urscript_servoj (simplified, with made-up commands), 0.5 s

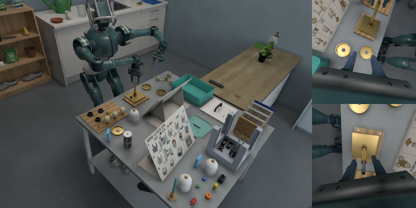R joints 92 15 -94 92 93 -87 147, 441 -4 178, -1 0 -100, 94 34 -1, 45. L joints 89 76 -90 110 -63 66 -52, 422 253 215, 9 -57 -82, -99 -16 1, 42. Torso joints 366. Base. Camera 1527 -1063 1193, -48 61 -63, 74 67 8
right: servoj([1.6130, 0.2630, -1.6359, 1.6027, 1.6209, -1.5192, 2.5579])
right: rq_move(150)
left: servoj([1.5532, 1.3229, -1.5696, 1.9260, -1.1041, 1.1525, -0.9055])
left: rq_move(157)
set_torso([0.366])
set_base([0.000, 0.000, 0.0000])

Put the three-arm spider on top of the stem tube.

right: servoj([1.6410, 0.5662, -1.4647, 1.7769, 1.7973, -1.4914, 2.5898])
left: servoj([1.5047, 1.2884, -1.6581, 1.7757, -1.4129, 1.2857, -0.9558])
set_base([0.000, 0.000, 0.0001])
